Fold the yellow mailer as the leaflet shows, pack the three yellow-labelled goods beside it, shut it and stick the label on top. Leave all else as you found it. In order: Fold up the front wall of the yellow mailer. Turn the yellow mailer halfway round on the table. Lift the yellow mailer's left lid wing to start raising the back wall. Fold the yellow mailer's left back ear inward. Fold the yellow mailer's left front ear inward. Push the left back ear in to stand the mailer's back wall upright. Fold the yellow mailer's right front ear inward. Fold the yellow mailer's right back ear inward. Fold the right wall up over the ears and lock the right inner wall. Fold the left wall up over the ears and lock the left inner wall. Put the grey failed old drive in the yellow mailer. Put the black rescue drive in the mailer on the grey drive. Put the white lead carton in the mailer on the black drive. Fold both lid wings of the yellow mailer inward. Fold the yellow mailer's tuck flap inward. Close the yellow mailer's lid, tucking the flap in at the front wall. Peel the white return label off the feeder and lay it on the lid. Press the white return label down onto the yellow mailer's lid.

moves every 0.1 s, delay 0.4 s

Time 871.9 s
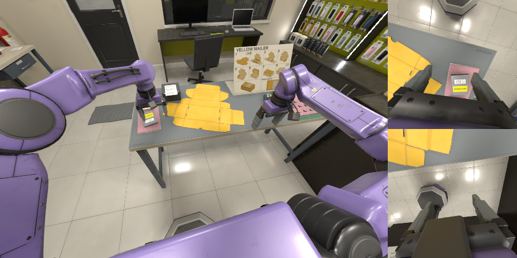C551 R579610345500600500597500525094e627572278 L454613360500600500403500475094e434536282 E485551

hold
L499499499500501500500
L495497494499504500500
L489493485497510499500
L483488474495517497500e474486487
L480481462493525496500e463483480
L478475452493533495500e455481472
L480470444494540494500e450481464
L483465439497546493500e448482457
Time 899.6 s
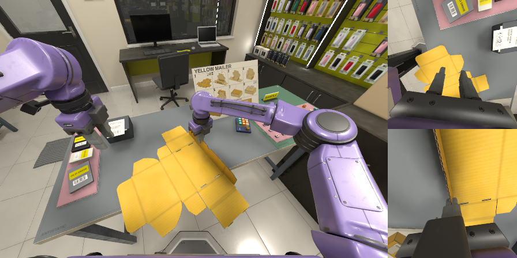C546 R507622349500600500420500440003e579558304 L433578312500600500500500600035e377543253 E500546

R478500508500473500500
R479500506501473500500
R479501504501472500500
R481500503501472500500
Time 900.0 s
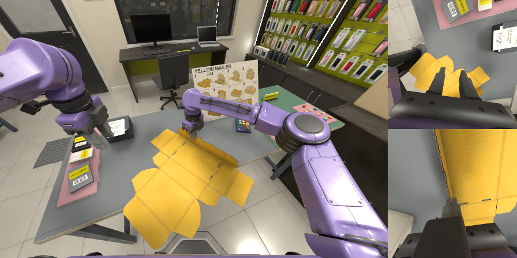C546 R499622353500600499444500417003e569563306 L433578312500600500500500600035e377543253 E500546

R484500502500477500500
R488500500500483500500e487507500
R493500500500490500500e493508500
Re497504500
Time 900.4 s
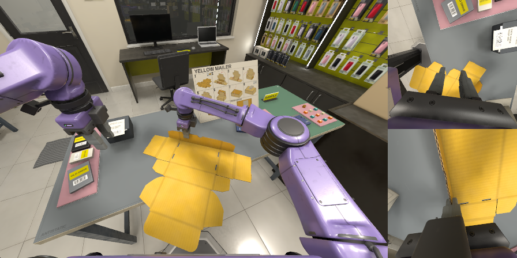C546 R491622355500600500477500403003e560566307 L433578312500600500500500600035e377543253 E500546

hold
hold
hold
hold
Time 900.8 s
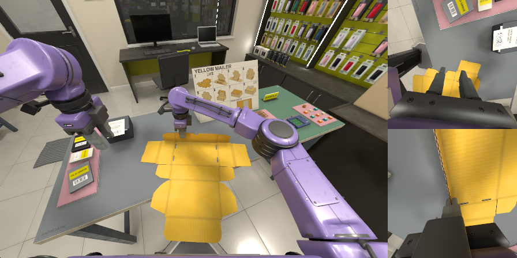C546 R487622356500600500497500400003e555569307 L433578312500600500500500600035e377543253 E500546

hold
R501500499
R501500498
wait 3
R500500500500500500540
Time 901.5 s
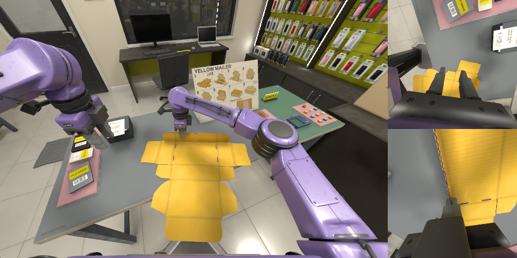C546 R487622356500600500497500400003e555569307 L433578312500600500500500600035e377543253 E500546

R500500500500500500540
R501500500500500500540
R501500500500500500511
R500498500
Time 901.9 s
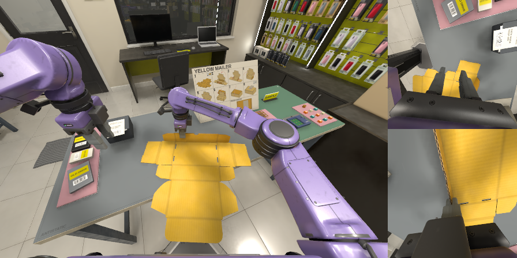C546 R487622355500600500497500400003e556569307 L433578312500600500500500600035e377543253 E500546

R500491501
R500481502
R501470503
R503464502500502501500
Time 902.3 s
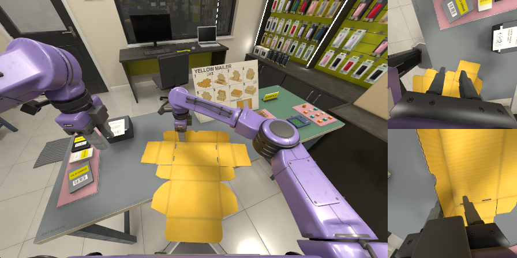C546 R487622355500600500497500400050e556569307 L433578312500600500500500600035e377543253 E500546

R510464498500512504500
R518467494499525508500e535483498
R527475489497537512500e553487497
R532482485495544515500e564492493
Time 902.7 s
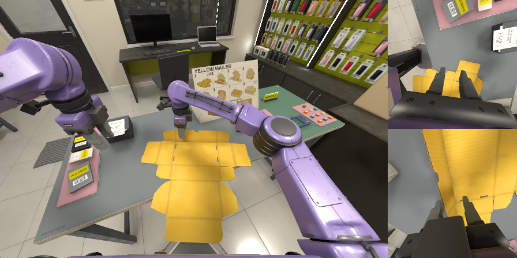C546 R487615356500600500497500400050e555566307 L433578312500600500500500600035e377543253 E500546

R535490482493547516500
R536494480490548516500
R536497479487547516500
R535498479485547516500 L502500501499500500465
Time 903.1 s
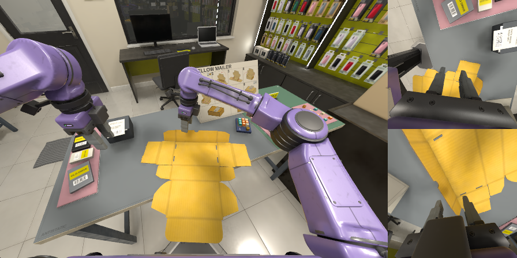C546 R492604354492600500472498404050e565559306 L433578312500600500500500600035e377543253 E500546

R535499479483546516500e558507469 L514505508
R535500478481545516500e555509465 L528510515498501500500
R535501477478544517500e552514462 L544517524497501500500
R535501477476543517500 L554520529496501500500
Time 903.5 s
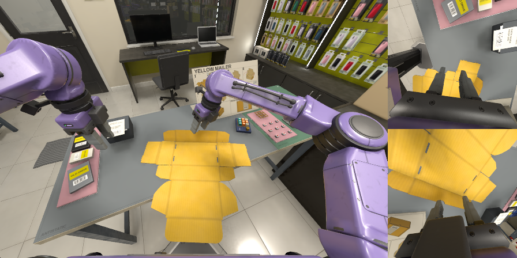C546 R507601347469595501422475443050e590558300 L433578312500600500500500600035e377543253 E500546

R534502476473541517500 L559523531496501500500
R533502475472540517485 L560524532496501500500e548489550
R532502474470538517500 L559525532496500500500e551496550
R531502473468537517500 L559526532496500499500e553503547
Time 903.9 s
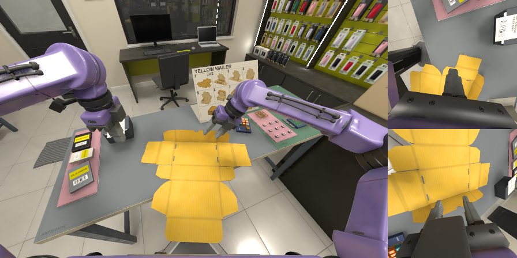C546 R519601339451587502413451501050e610560288 L444582318500600497501503600000e382538260 E500546

R529504471466534517500 L559529531496501499500e554508543
R527506470464533517500 L557532530496501499500e555515540
R525507468463531517500 L552540527496501499500e551522536
R523509467461529517500 L544548523497500499500e545528532
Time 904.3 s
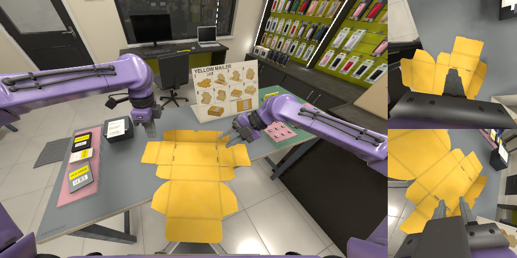C546 R531602330434575502440445558035e625565271 L465591329499600490501510600000e399533278 E500546

R521510466460527517500 L531558516497500499500e533532526
R518511466459525517500 L518563510497500500500e522534521
R516513465457523517500 L507559504497501500500e511532516
R515514464456521518500 L502548501498501499500
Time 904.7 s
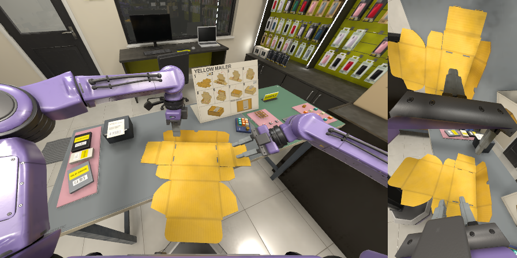C546 R541603319420560503482472594035e633572252 L485603340499599484502516599000e419537293 E500546

R514515463455518518500 L500532500499500499500
R512516463455516518500 L500521500
R511517463454513517500 L500514500
R510519464453511517500 L499512500
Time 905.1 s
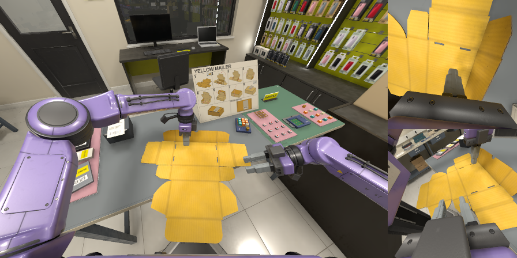C546 R547608306410543503514523596035e635579232 L492625343499598479503521598000e430549302 E500546

R508521466452509517500 L499510500
R506525470453506517500
R502529476458504516500
R496533483466502513500
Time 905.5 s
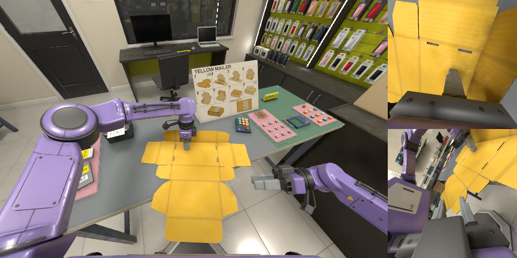C546 R552614293403523503520574564035e632580216 L492632344500598479503521598000e430554304 E500546

R488534490479500507500
R481532496490499503500
R478522500
R478511502
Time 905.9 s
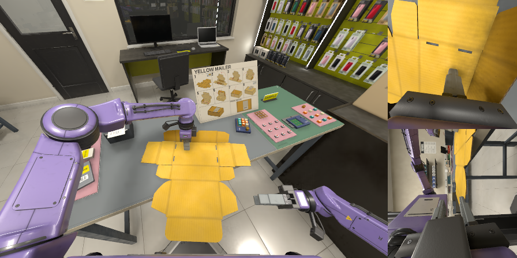C546 R554623283400504504504599513035e631578212 L492633344500598480503520598000e430555304 E500546

R485503502
hold
hold
hold
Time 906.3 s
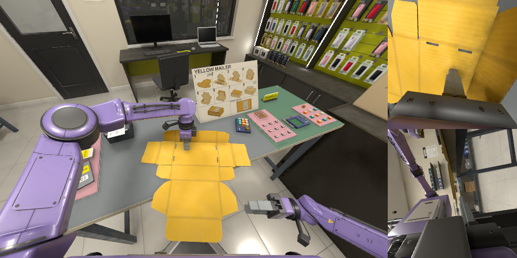C546 R547633281400499503499600499035e634579222 L492633344500598480503520598000e430554304 E500546

hold
hold
R500500503
R500500504
hold
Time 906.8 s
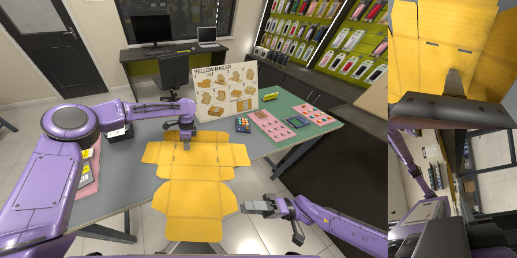C546 R545633281400500503500600500035e634580225 L492633344500598480503520598000e430554304 E500546

hold
hold
R482501502
R463501503
R450500503
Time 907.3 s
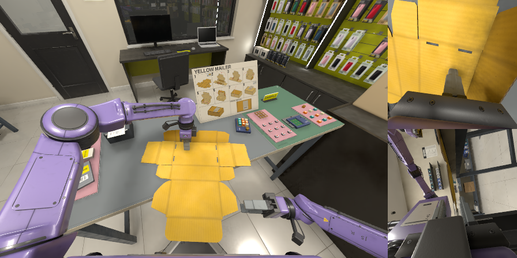C546 R545633281400500503500600500035e634580225 L492633344500598480503520598000e430554304 E500546

R452500503
R467501502
hold
hold
R500500501500501500465
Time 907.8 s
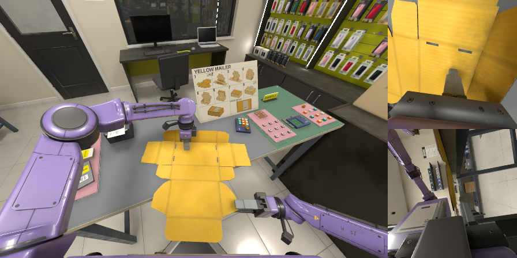C546 R534633282400500503500600500035e635581234 L492633344500598480503520598000e430554304 E500546

hold
hold
hold
R500500502501500499500
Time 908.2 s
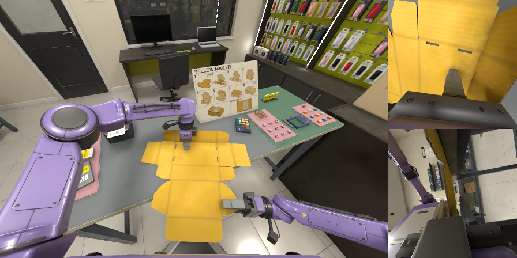C546 R526633282400500503500600500035e635582242 L492633344500598480503520598000e430554304 E500546

R500498503506500499500
R500495504511500499500
R500491507512500500500
R500487509510500500500
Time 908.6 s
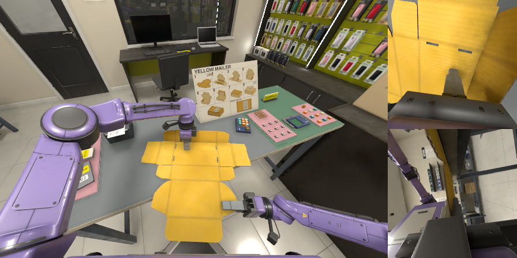C546 R526633282400500503500600500006e635582242 L492633344500598480503520598000e430554304 E500546

R499481510502500501500
R498475511494501501500
R498471513486501501500 L499511499
R498469516482501501500
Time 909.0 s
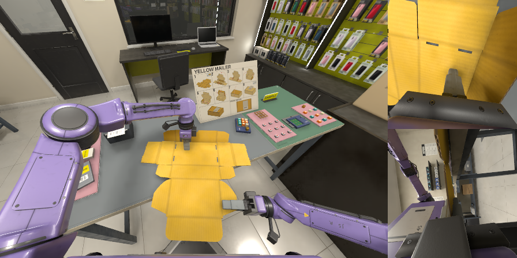C546 R526631283400501503501600510007e635581240 L492632344500598480503520598000e430554304 E500546

R497470519481501501500
R497471521482502502500
R498472523483502502500
R498474525483501502500
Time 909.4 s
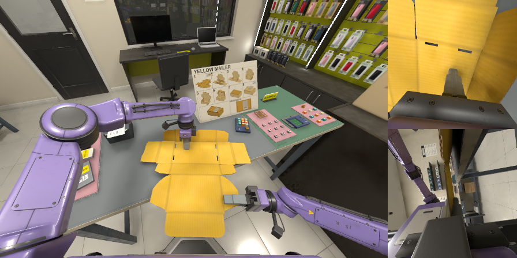C546 R526623285400501502501600498007e634581236 L491632345500598481502519598000e430554305 E500546

R499475530482501501500
R499477535480501501500
R499481540479501501500
R499486542479502501500
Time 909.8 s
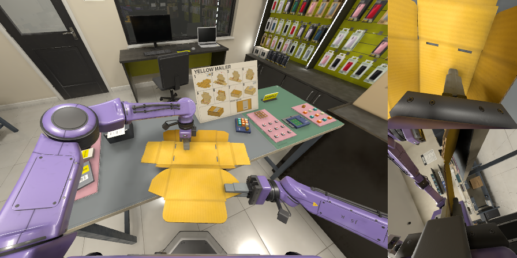C546 R526613291400501502500596473007e635580234 L491633345500598481503519598000e430554304 E500546

R500492542480502501500
R500497540480502501500
R500502536483501500500e494498528
R500506530485501500500e494499524
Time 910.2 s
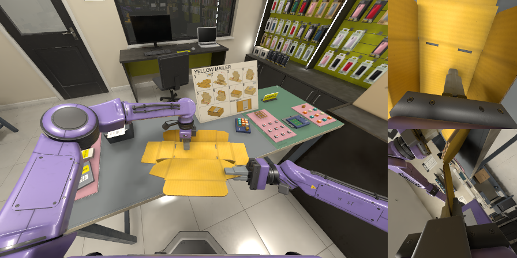C546 R527605302400500502499587450006e635579241 L492633345500598481503519598000e430554304 E500546

R500508525487501500500e494501519
R499508521489501500500
R499507514492501499500
R499504505497501499500
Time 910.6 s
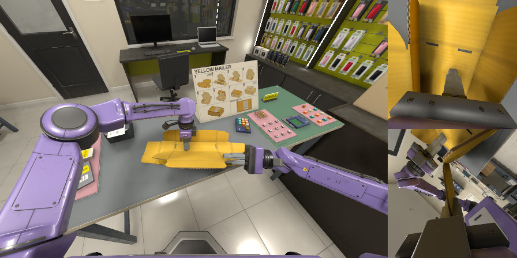C546 R527603314400500502498573432006e633577251 L492632345500598481503519598000e430554304 E500546

R499500492505501499500
R499497479512501499500
R498496467516500498500
R498499461518500498500
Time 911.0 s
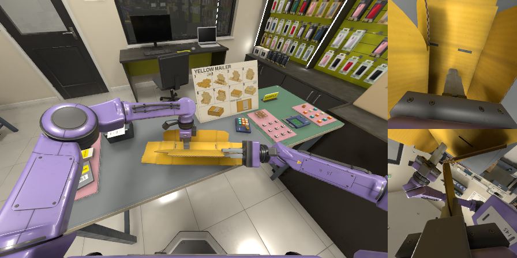C546 R527604320400499502498565424006e632577258 L492632345500598481503519598000e430554304 E500546

R498503461516500498500
R498507465514500499529
R498507476510500499500
R500506486
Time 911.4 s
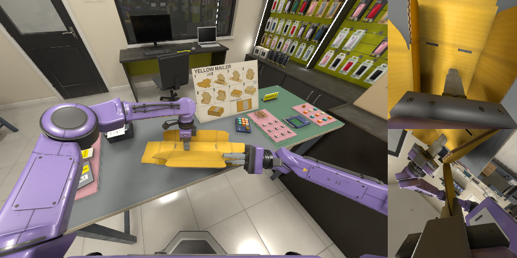C546 R527602311400500503497576435006e633577251 L492632344500598480503520598000e430554304 E500546

R508504493502499500500
R516503496501499500500
R523502498502499500500
R523501499
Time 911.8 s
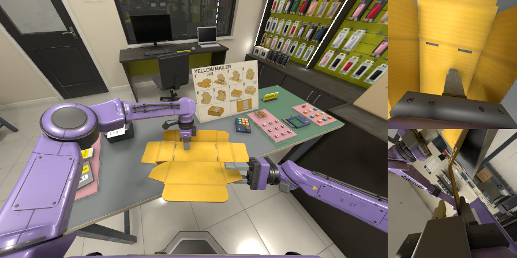C546 R526604300400500504498586449035e635579239 L492632344500598480503520598000e430554304 E500546

R516501499
R507501500500500500500
R501501501
hold
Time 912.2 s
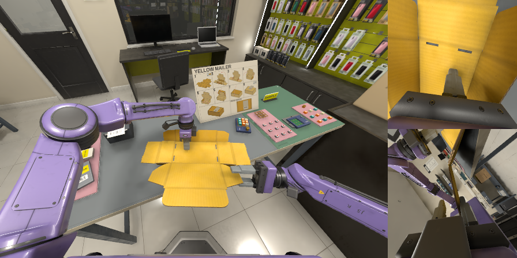C546 R532605298400500503499587451035e635580233 L492632344500598480503520598000e430554304 E500546

hold
R511500501502500499500
R523501501507500497500
R531502502520499490500
R531504503534496484500
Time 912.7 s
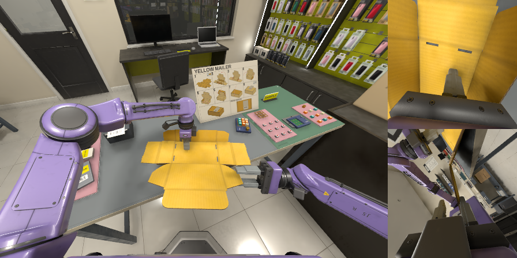C546 R535605297400500503499587452035e635580229 L492632344500598480503520598000e430554304 E500546

R528509507543493479500e498499490
R524515512546491478465
R518520515546488478500
R513523518545485478500
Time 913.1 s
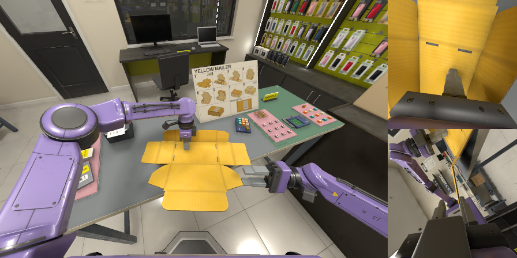C546 R543606297400507503505594465035e634580224 L492632344500598480503520598000e430554304 E500546

R508525519543481478500
R504526520541479478500
R499526519540476478500
R494526518539474479500
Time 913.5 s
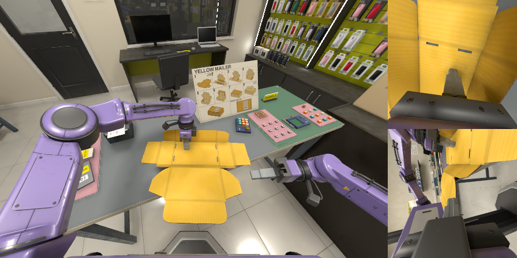C546 R551611301405532503532592524000e634581222 L492633344500598480503520598000e430554304 E500546

R487524516537471479500
R482521514535470479500
R476516512531471481500
R474512510525474483500
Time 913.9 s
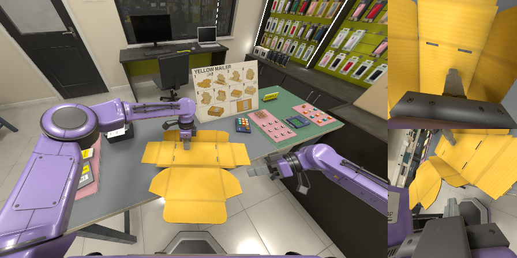C546 R552620308417556501538555574000e635580231 L492633344500598480503520598000e430554304 E500546

R475507507515483489500
R479502507
R490497512501498497500
R496494519500500496500
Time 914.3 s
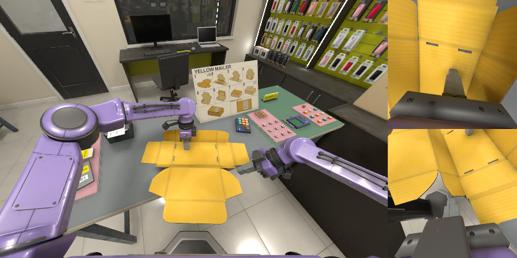C546 R546628312433575501513510599000e635576245 L492632344500598480503520598000e430554304 E500546

R497492526499500495500e491493525
R494490529499501494500e488492530
R489490529499501494500
R484490527499501494500
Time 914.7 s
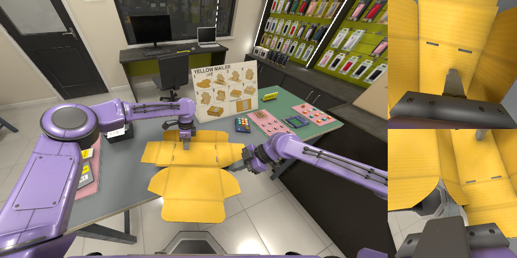C546 R540627316440580501502499600000e632573256 L491633345499598480503520598000e430554305 E500546

R477494523499500495500
R472497517500500496500
R469502510
R469505503
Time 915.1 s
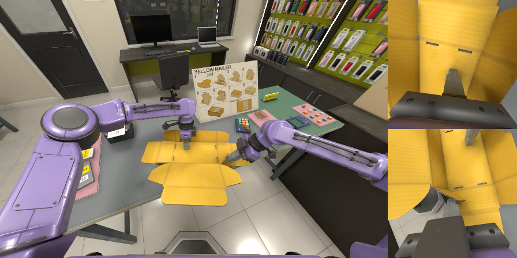C546 R537624325446584501502500600000e628570266 L492633344500598480503520598000e430555304 E500546

R471508496500501500500
R475510491
R480510487
R486509487
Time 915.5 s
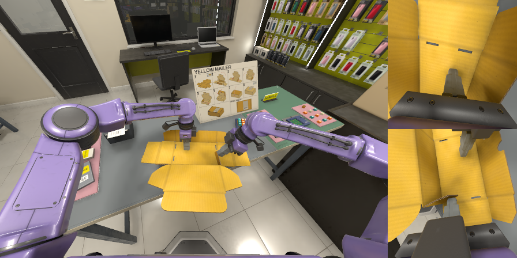C546 R527623330450587501501500600000e621566278 L492633344500598480503520598000e430555304 E500546

R492506491
R497504495
hold
hold
